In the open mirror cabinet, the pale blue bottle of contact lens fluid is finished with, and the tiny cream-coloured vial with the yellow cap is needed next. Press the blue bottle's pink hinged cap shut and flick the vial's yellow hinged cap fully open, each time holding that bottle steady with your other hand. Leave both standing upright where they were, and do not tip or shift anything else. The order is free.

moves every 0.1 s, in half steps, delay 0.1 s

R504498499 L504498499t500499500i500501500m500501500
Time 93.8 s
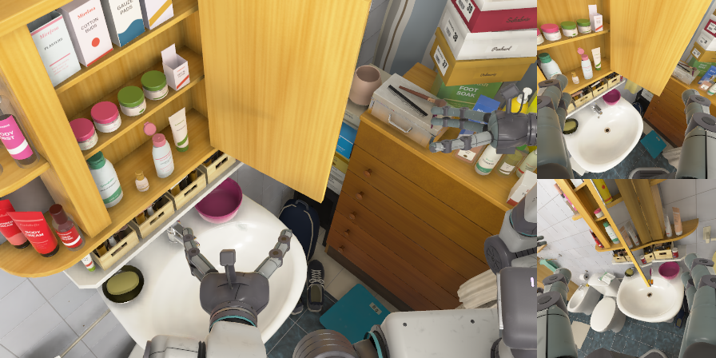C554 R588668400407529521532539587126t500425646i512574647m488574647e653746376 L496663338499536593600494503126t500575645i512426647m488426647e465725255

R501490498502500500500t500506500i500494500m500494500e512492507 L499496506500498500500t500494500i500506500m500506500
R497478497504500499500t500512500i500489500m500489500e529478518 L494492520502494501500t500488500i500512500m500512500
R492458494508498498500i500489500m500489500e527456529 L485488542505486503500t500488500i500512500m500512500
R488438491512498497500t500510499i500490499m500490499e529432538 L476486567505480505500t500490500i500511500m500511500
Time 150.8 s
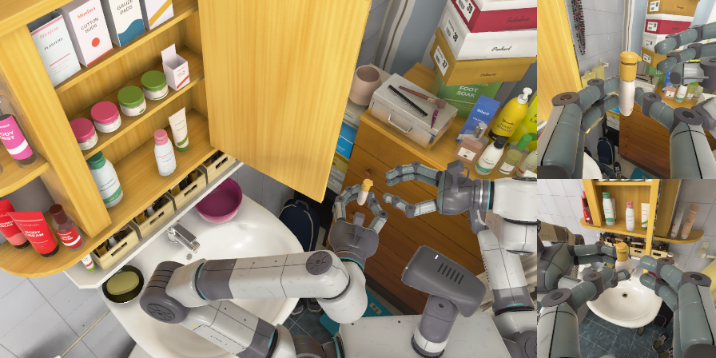C554 R571695386409531528529500596030t500476645i512523647m488523647e653758411 L558705387529509595596500471011t500514644i512486647m488485646e460742348

hold
hold
R495500511500488500500
R488504524500478500500
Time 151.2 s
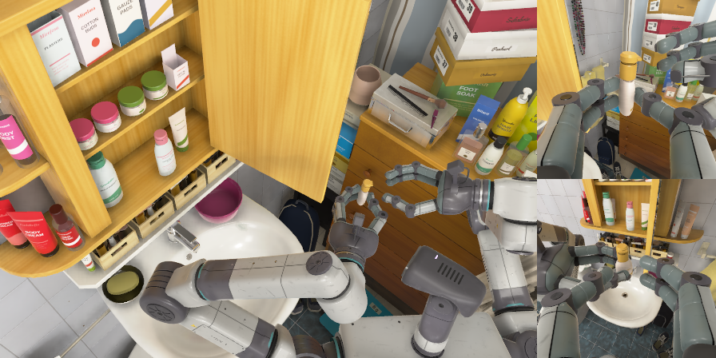C554 R570696386408531525526500596030t500476645i512523647m488523647e653760411 L558705386529509595596500471011t500514644i512486647m488485646e460742348

R482508536500470500500
R480506537500468500500
R481504524500476500500
R484502505500486500500 Lt500480491m500520491
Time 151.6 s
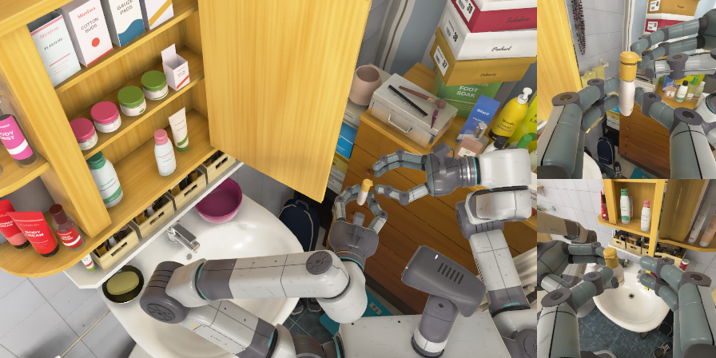C554 R565698393405531505506500600030t500476645i512523647m488523647e649768412 L558705387529510595596500471011t500514644i512486647m488485646e460742348

R488498497
R492496496500498500500
R494494499
R497494500 L506498498
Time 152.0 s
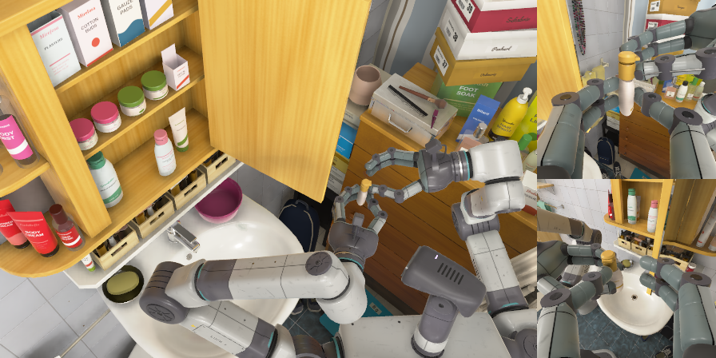C554 R563697393405531502502500600031t500475645i512523647m488523647e648768412 L558705387529509595596500471011t500514644i512485647m488486646e460742348

R499490498
R499486498t500502500
R498484497
R496482498
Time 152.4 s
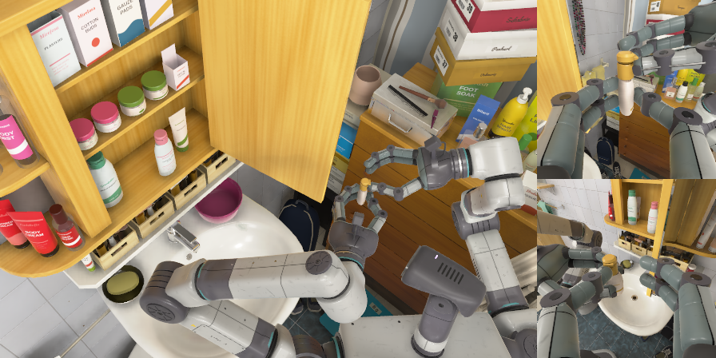C554 R562695393405532502502500600031t500475645i512523647m488523647e647766411 L558705387529509595596499471011t500514644i512485647m488486646e460742348

R494482499 Lt500482492i500523489
R491482502
R487486502t500502500
R486488501
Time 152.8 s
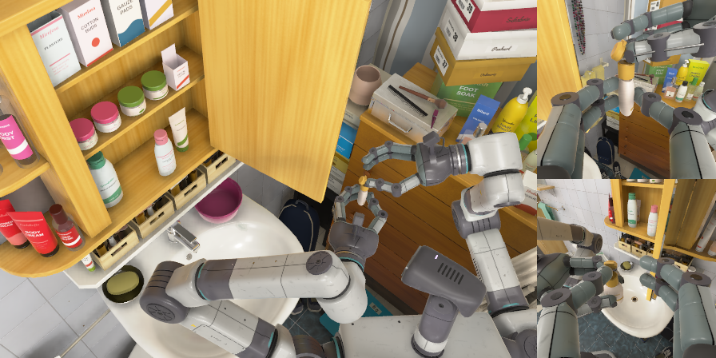C554 R560692394405531502503500600030t500476646i512523647m488523647e646763411 L558705387529510595596500471011t500514644i512485647m488486646e460741348

R484492499
R484496499
R490496500t500499500
R497496500
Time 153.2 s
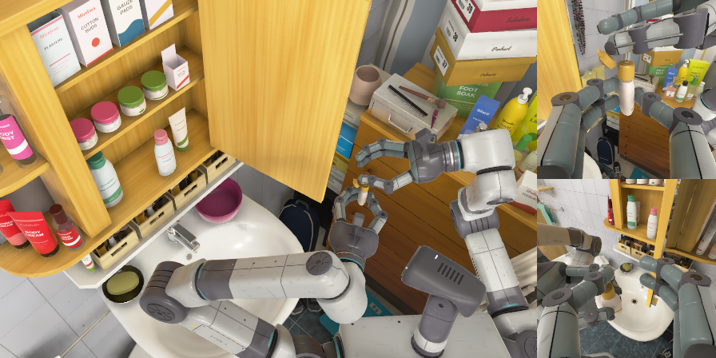C554 R557692394405531502503500600029t500477645i512523647m488523647e644762410 L558705387529509595596500471011t500514645i512485646m488486646e460742348

R508488501
R522482499
R539486489
R552494477
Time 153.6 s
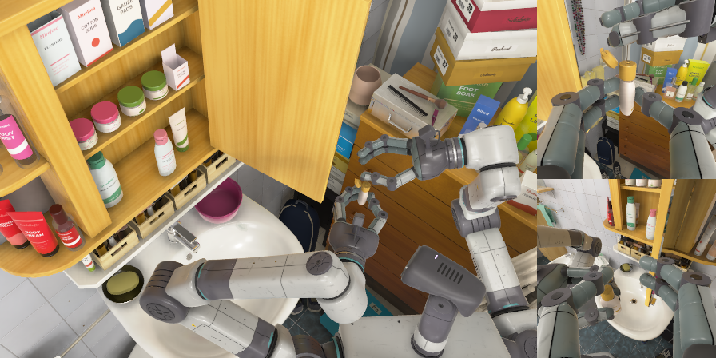C554 R560689394405531503503500600030t500476645i512523647m488523647e646760410 L558705387529509595596500471011t500515645i512486646m488486646e460741348

R554500473
R548500474
R528500484
R510498493502500499500
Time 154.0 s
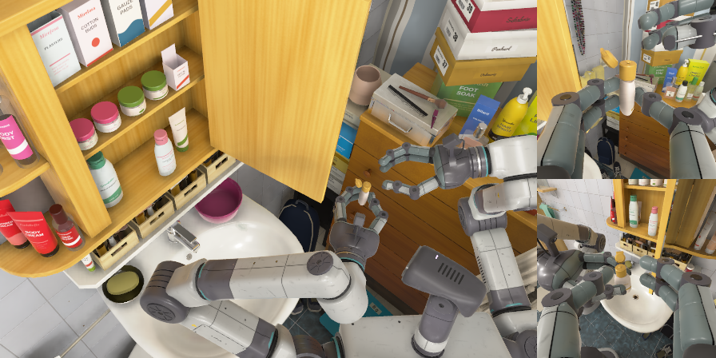C554 R569690389405531503503500600030t500476645i512523647m488523647e650761411 L558705387529509595596500471011t500515645i512486646m488486646e460741348

hold
hold
R505498496 L490496497500496500500
L474496495502490499500
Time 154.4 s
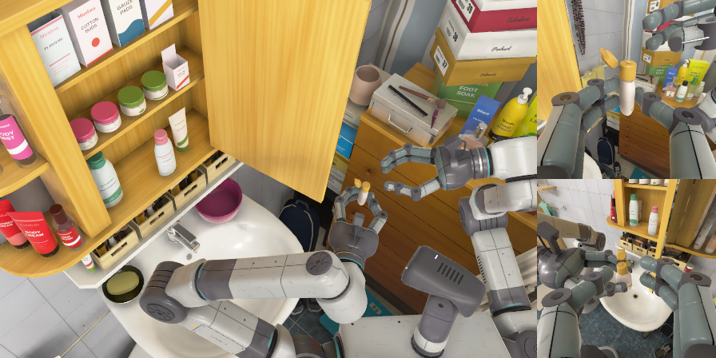C554 R569690389405532503503500600030t500476645i512523647m488523647e650760411 L557705387528510596596500472011t500515645i512486646m488486646e460742347

L447496492502482499500
L424498491500474500500
L410500492500470500500
L404504494500472500500
